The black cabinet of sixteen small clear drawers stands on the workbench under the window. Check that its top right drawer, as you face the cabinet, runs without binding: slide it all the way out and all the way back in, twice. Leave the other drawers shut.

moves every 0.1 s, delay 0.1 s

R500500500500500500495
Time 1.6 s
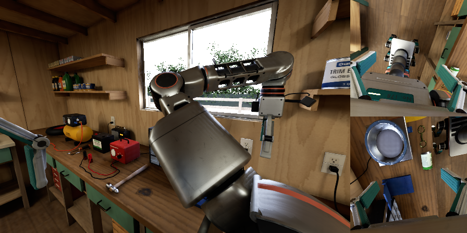C510 R576548358500600500447500415144e494500349 L441532275500600500553500585144e409487200

R496501503499498499500
R489503508498494497485
R476505516497488494500
R463508525496482491488
R453510533495476488500
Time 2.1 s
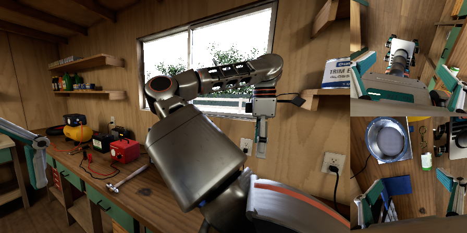C510 R570549362506600498456500410117e486505348 L441532275500600500553500585144e409487200

R447512538495473486488
R444514541496471484500
R443514542497470484488
R443514543499470484500
R444514544500470484488
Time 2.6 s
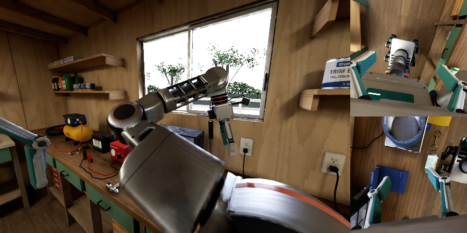C510 R550554377527596498491500400092e467521340 L441532275500600500553500585144e409487200

R444515545501470484500
R445515546503471484500
R456512538503477488500e482548484
R473507524503485493500e493542499
R489503510e503538514
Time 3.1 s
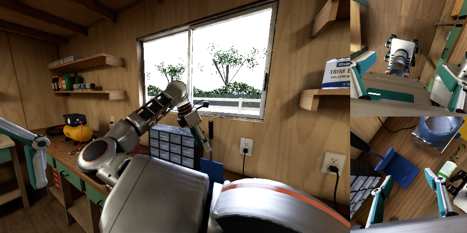C510 R529559394545588513530499404080e454543329 L441532275500600500553500585144e410487200

R498501503501498500500e509538523
Re513535526
Re515532526
R497501504500498499495e513530520
R483505518502490495500
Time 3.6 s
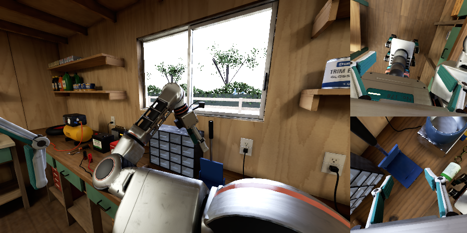C510 R527560395546587516533500406080e457558336 L441532275500600500553500585144e409487200

R468510534504481491500
R456514548507474487500
R454516554508471486500
R459517558510470487500
R468518560510471488500
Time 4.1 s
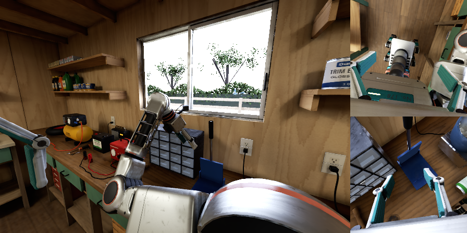C510 R513564411551578536558499419075e460576338 L441532275500600500553500585144e410487200

R480517558511473490500
R491515553510477492500e544549523
R500511541509482495500e540537521
R505507528506487497500e532527516
R505503515504492499500
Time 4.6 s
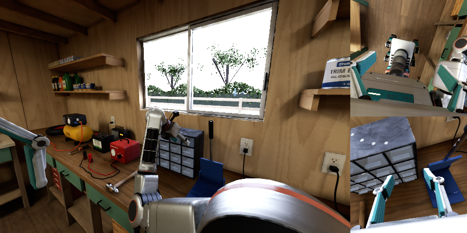C510 R507570432544566560581499442075e474596345 L441532275500600500553500585144e409487200

hold
hold
hold
hold
R503502506
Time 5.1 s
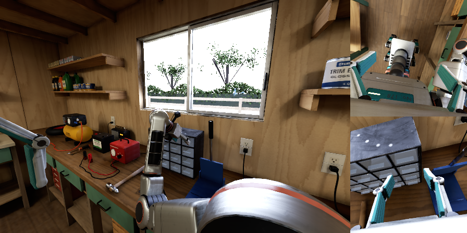C510 R508571434541565564584500446075e479600348 L441532275500600500553500585144e409487200

R506506512
R511511521500499500500
R515514527500499500496
R516515530
R516514528500499500491
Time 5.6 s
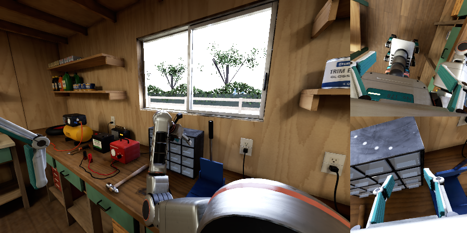C510 R511574441541565564584500446075e484601351 L441532275500600500553500585144e409487200

R513510522
R510506516
R505502509
hold
hold
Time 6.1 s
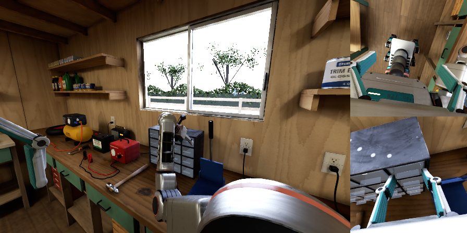C510 R515577449541565564585500447066e492602356 L441532275500600500553500585144e409487200

R500500500501500500480
hold
hold
hold
hold
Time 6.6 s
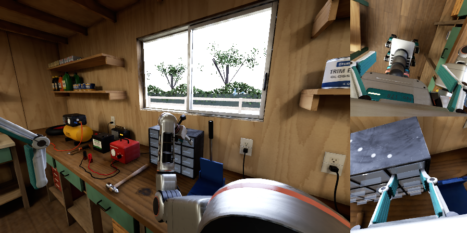C510 R515577449541564565585500447055e492603356 L441532275500600500553500585144e409487200

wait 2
R500500499
R498500497
R495500491
R491500485
R485500476
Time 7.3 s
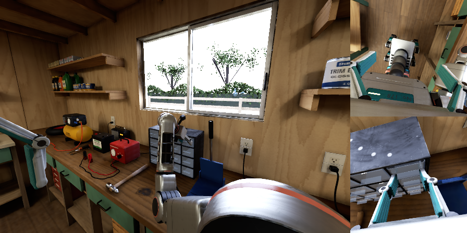C510 R514577448541564565585500447055e491603355 L441532275500600500553500585144e409487200

R481500469
R477500463
R475500460e473506470
R475500460e474505470
R476500462e476504470
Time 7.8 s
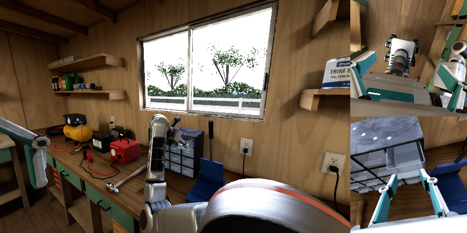C510 R506577434541564565585500447055e483606346 L441532275500600500553500585144e410487200

R480500468e479502474
R484500474e483501478
R489500483
R494500490
hold
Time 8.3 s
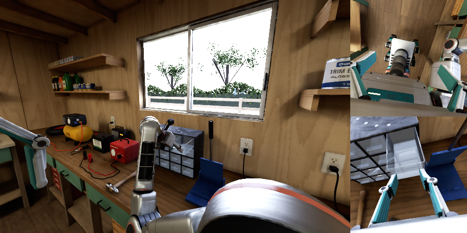C510 R499578423541564565585500447055e475607336 L441532275500600500553500585144e409487200

hold
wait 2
R500500499
R501500501
R505500507
R509500514
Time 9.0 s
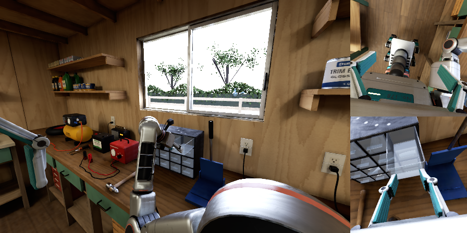C510 R499578423541564565585500447055e474607335 L441532275500600500553500585144e409487200

R516500524
R520500532
R524500538
R526500541
R526500541
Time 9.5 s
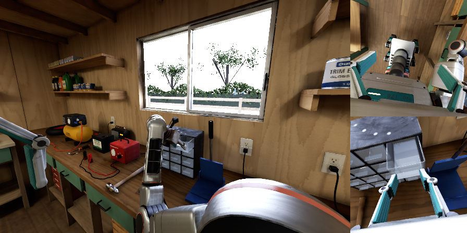C510 R506578434541564565585500447055e480606343 L441532275500600500553500585144e409487200

R525500539e530493530
R521500533e527494525
R517500526e522495520
R511500517e514496513
R506500509e508498507
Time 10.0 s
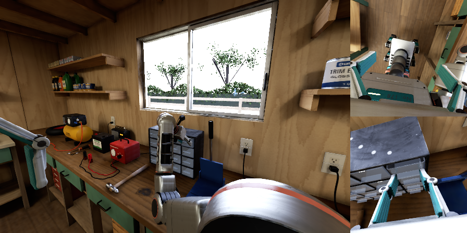C510 R514578448540564565585500447055e491604355 L441532275500600500553500585144e409487200

R502500503
R499500498
R496500493
R491500485
R485500476
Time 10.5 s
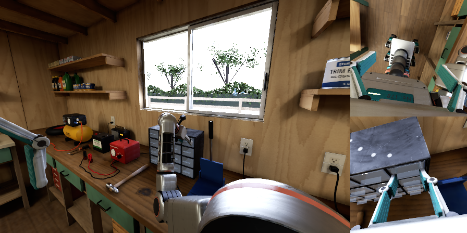C510 R515578448540564565585500447055e492603356 L441532275500600500553500585144e409487200

R480500468
R477500463
R474500459
R474500459
R475500461
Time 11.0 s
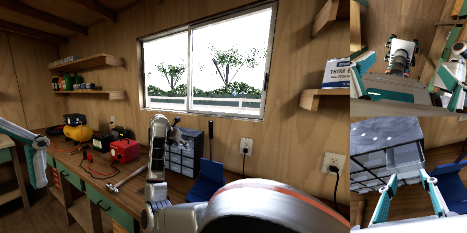C510 R506578434541564565585500447055e483606347 L441532275500600500553500585144e409487200

R480499467
R484499474
R489499483
R494499490
R498499496
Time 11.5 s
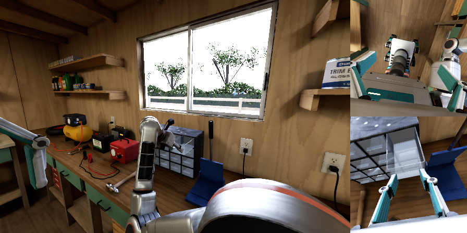C510 R499578423541564565585500447055e475607336 L441532275500600500553500585144e409487200

R501499501e503500503
R505499507
R509499514
R515500524
R520500531
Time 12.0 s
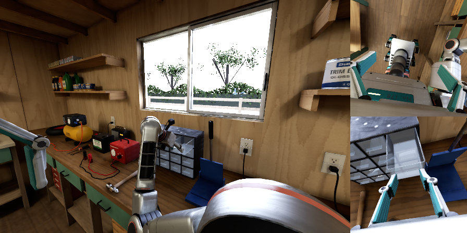C510 R501578426541564565585500447055e477607339 L441532275500600500553500585144e409487200

R524500537
R526500540
R526500541
R525500539
R521500533
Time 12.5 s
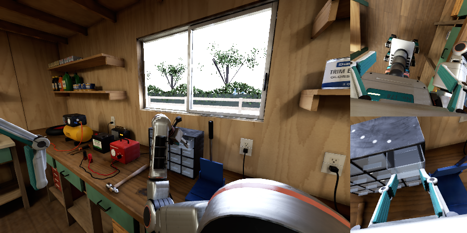C510 R510578440540564565585500447055e485605349 L441532275500600500553500585144e409487200

R516500526e522495520
R511500517
R506500510500500500520
hold
R501500501
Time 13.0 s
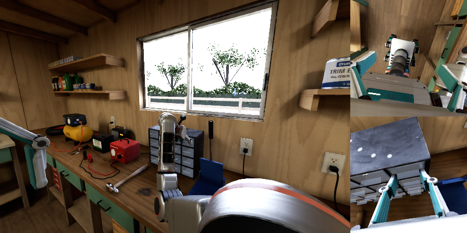C510 R515578449540564565585500447057e493603357 L441532275500600500553500585144e409487200

R500500500
hold
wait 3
R497500495
R493500489
R486498478
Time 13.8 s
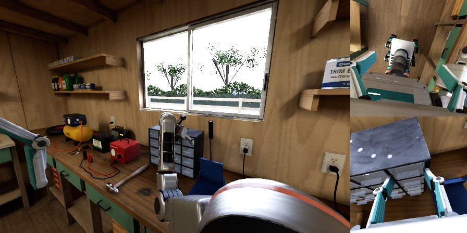C510 R515577449540564565585500447075e493603356 L441532275500600500553500585144e409487200

R480495468
R474491459
R471487455
R472484456
R476483462
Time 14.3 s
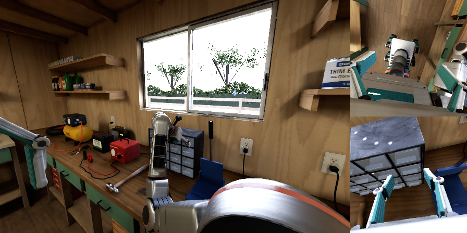C510 R507575436540564565585501447075e483604348 L441532275500600500553500585144e409487200

R483487472
R489491482
R494495491
hold
hold
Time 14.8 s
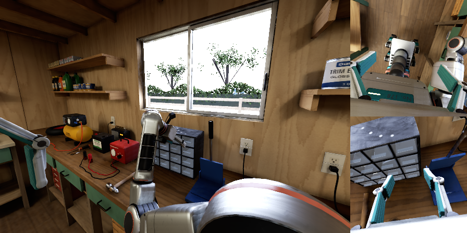C510 R501570425540564565585501447075e472601339 L441532275500600500553500585144e409487200

hold
hold
R500500500
hold
hold
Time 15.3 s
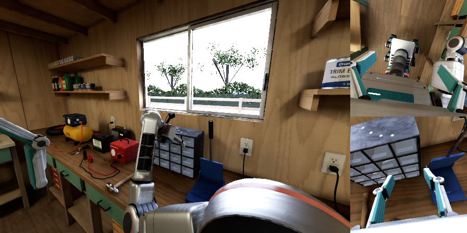C510 R500570425540564565585500447075e472600339 L441532275500600500553500585144e409487200

hold
hold
hold
hold
hold
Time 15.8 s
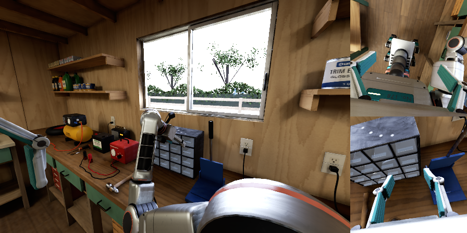C510 R500570425540564565585500447075e472600339 L441532275500600500553500585144e409487200

done
